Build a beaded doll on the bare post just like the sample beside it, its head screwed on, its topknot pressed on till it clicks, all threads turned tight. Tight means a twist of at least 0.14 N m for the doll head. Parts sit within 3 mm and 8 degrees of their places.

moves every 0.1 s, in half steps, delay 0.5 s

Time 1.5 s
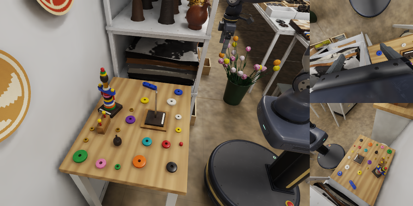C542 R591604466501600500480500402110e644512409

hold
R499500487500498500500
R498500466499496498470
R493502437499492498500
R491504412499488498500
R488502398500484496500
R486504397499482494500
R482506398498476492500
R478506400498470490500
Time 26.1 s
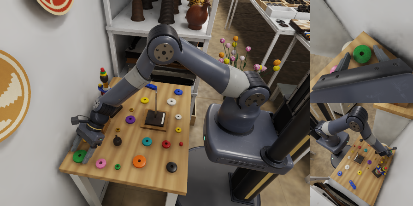C542 R427666345454571446424501565072e508559376

hold
hold
hold
hold
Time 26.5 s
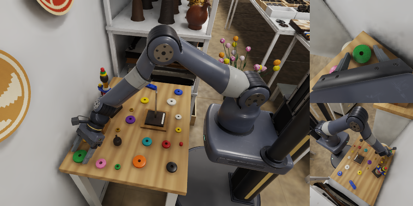C542 R427666345454571447425501566063e508558376

hold
R506476504
R512452508
R530432522
R550426537
R563422546
R568426548
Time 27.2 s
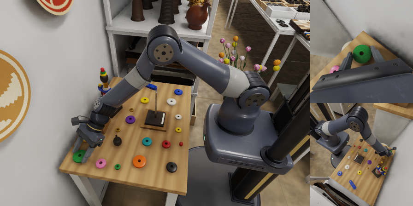C542 R428666345454571447425501566057e508558376

R568430548500498500500
R569432550
R572432551
R572430551
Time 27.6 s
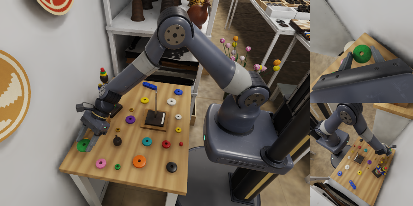C542 R437649352453571447425501566057e519542380

R569432550
R569432550
R572430551
R572434551
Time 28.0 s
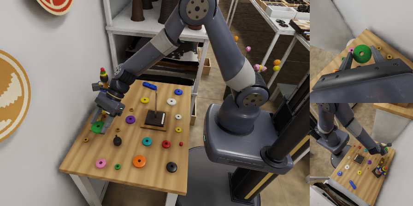C542 R450635361454571447425500566057e530532384

R575442554
R579452558
R583468561
R586482564
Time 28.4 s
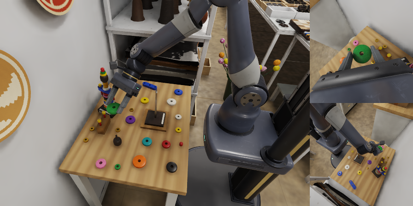C542 R465620372453570447425500566057e548520387

R588500563
R588516563
R586526562
R579530558
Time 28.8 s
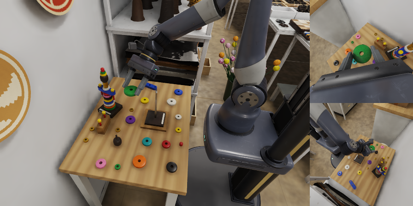C542 R484608386453570446425500566057e569512387

R563528546
R546520534
R524510518
R507504506
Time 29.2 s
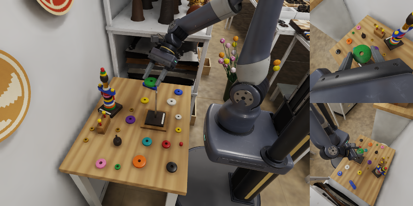C542 R501610398453570446425501566057e575511388

hold
hold
hold
hold
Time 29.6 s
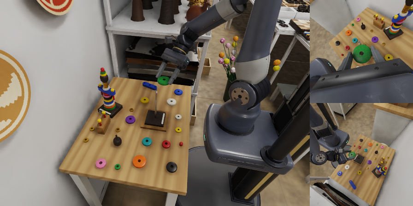C542 R514614407454570446425501566057e576512393

hold
R498500501
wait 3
R489500485
R477500469
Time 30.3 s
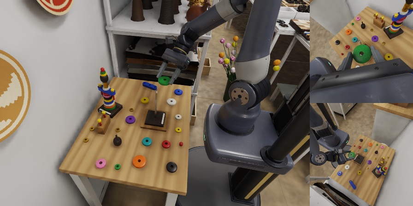C542 R513615407454570446425501566057e576512393

R469500457
R466500454
R473502464
R484506479
R494514492
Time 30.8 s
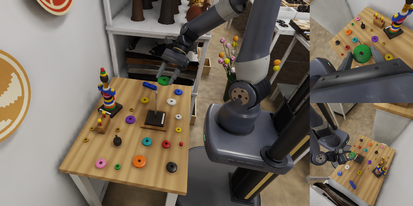C542 R512615406454570446425501566057e576512393

R499524498
R500534500
R501544502
R501554502
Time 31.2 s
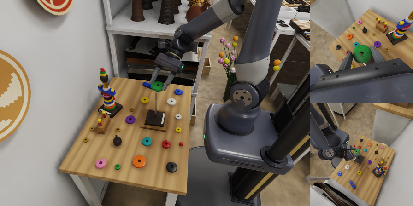C542 R505615397454571446425501566057e575511390

R501562502
R500564500
R502564499
R502562499
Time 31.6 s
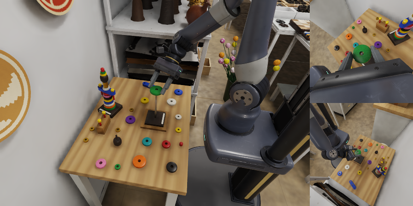C542 R505622395454570446425501566057e569513394

R501562502
R500564500
R500562500
R502558499
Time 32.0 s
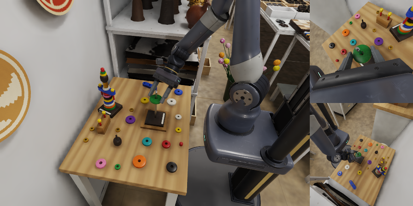C542 R505634395454570446425501566057e561517401

R503550501
R501534502
R500520500500500500512
R502510499
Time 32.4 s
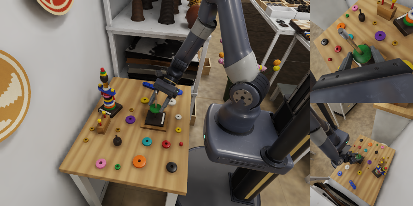C542 R505650395454570446425501566057e548528413

hold
hold
hold
hold
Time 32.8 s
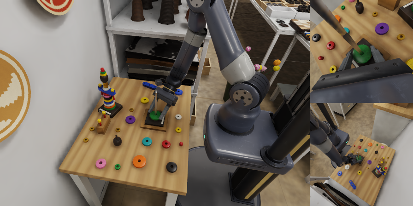C542 R505659395454570446425501566057e542535418

hold
hold
R502498499
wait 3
R513490514
R526480528
R537474529
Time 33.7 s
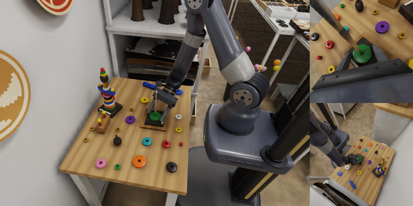C542 R505660395454570446425501566069e542535419

R543474518
R546480481
R546488442500500500509
R542494413
R532498402
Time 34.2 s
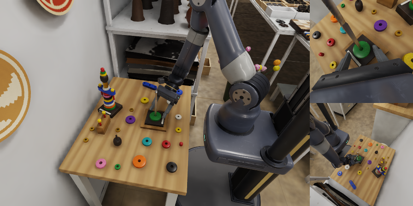C542 R508657399454570446425501566069e545533420

R513500398
R493502398
R471504403
R451504412500500500500
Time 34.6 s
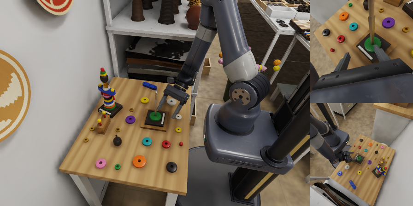C542 R519653389453570446425501566078e551528416

R433504421
R421506428
R416506433
R421504437
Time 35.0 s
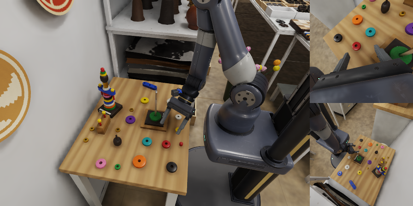C542 R518654367454571446425501566078e540528402

R435502448
R455502468
R477500484
hold
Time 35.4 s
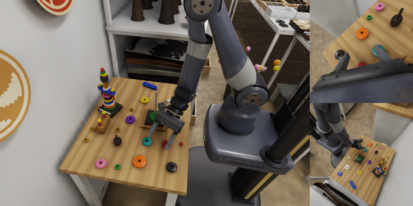C542 R503656351454571447425501566078e532529382

hold
hold
R499498503
R498500501
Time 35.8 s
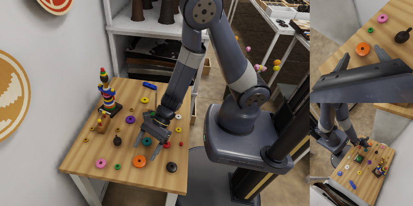C542 R492656343454571447425501566078e530531375

R493510494
R490520487500500500491
R486528484
R486528484
R491526489
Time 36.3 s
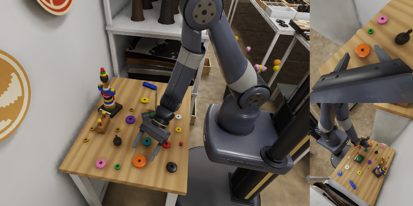C542 R492656343454571447425501566078e530531375

R498522496
R500512500
hold
R503500501
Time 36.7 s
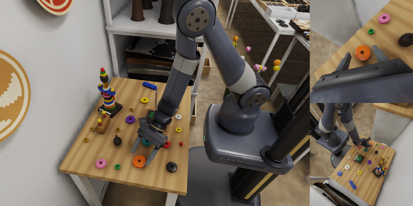C542 R488662340454571447425501566069e525536372

R503500501500500500474
hold
hold
hold
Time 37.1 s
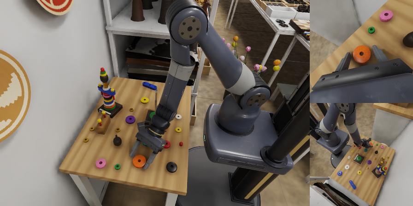C542 R488665339454571447425501566069e522539371

hold
hold
hold
hold
R501478502
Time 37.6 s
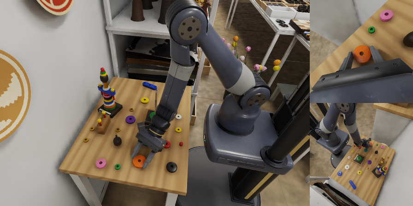C542 R488665339454571447425501566053e522539371

R502456505500502500500
R506434519500506500500
R510418531500508500500
R511410539500508500500
R514410544500510500500
R514410546500512500500
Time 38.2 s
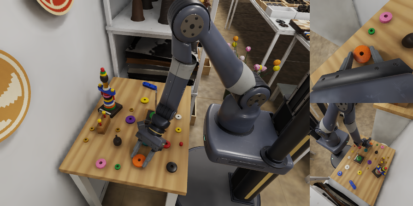C542 R488662339454571447425501566052e523538371

R514412549500514500500
R514418555500516500500
R518424564500516500500
R521436574500518500500
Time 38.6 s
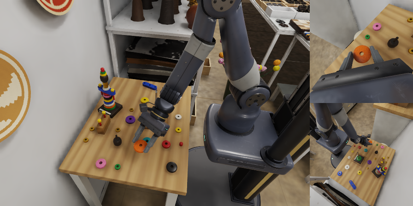C542 R490642347450571450430501571052e546520376

R523446584500522500500
R525462589500524500500
R528478595500526500500
R527492598500526500500
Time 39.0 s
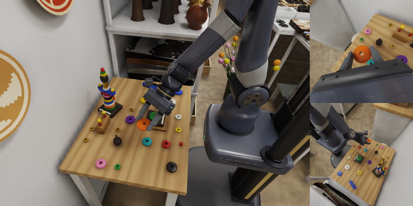C542 R494624359445571456438500579052e571511379

R525498594500524500500
R521502574499520498500
R515502552501514497500
R506502528502508499500
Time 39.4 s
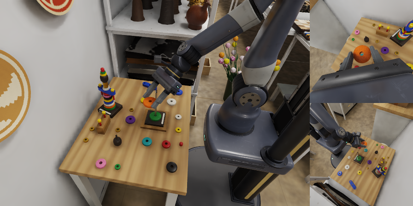C542 R498615376438571465451500587052e584509378

hold
hold
hold
hold
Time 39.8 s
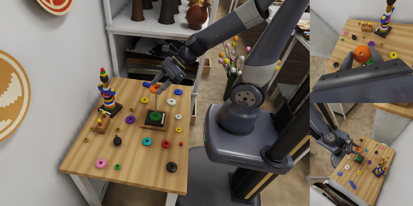C542 R504615394434571475466501594052e588509377

hold
hold
R500502500
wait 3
R501508502
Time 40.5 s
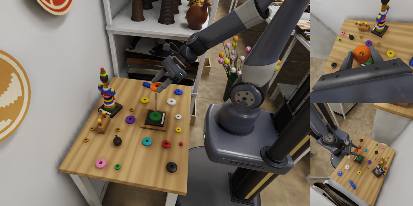C542 R504615396433571477468500595052e588509377

R501518502
R500528500
R500534500
R501546502
R501556502
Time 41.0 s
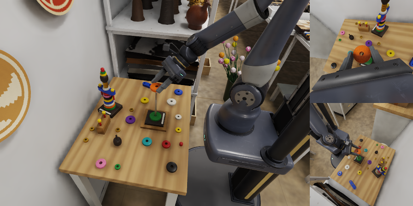C542 R504615396433571477468500595052e588509377

R500562500
R500564500
R500564500
R501564502
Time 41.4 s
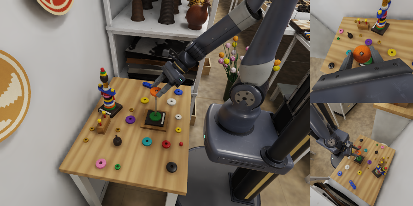C542 R504624396433571477468500595052e579510384

R501562502
R502562499
R502556499
R500548500
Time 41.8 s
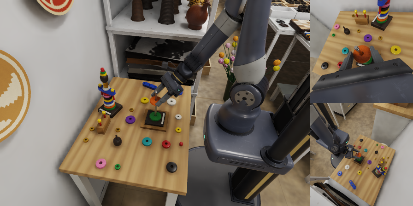C542 R504638396433571477468501595052e563515395

R500534500
R502520499500498500513
R502508499
hold
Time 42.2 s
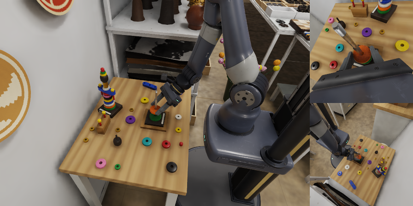C542 R504651396433571477468501595052e547525406

hold
hold
R501500502
hold
